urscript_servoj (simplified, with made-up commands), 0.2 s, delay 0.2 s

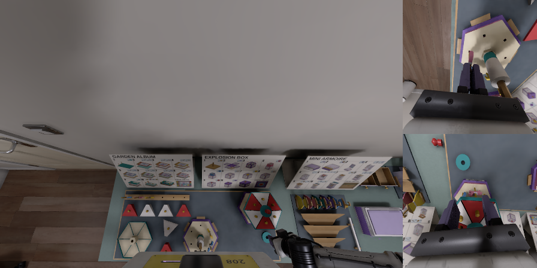R joints -2 74 -91 130 -4 -55 78, 22 -337 214, 0 0 -100, -25 97 0, 48. L joints -26 17 -77 102 -22 -80 -9, -76 5 137, 0 0 -100, 100 0 0, 5. Torso joints 701. Base. Head 0 69. Camera 216 0 994, 36 0 -93, 0 -100 0
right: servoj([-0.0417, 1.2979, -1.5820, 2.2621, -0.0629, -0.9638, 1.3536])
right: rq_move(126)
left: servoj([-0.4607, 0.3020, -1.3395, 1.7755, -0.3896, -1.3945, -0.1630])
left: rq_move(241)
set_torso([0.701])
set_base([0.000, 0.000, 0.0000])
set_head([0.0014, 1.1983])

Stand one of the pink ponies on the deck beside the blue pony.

left: servoj([-0.4541, 0.2975, -1.3348, 1.7381, -0.3846, -1.3634, -0.1560])
left: rq_move(254)
set_base([0.000, 0.000, 0.0002])
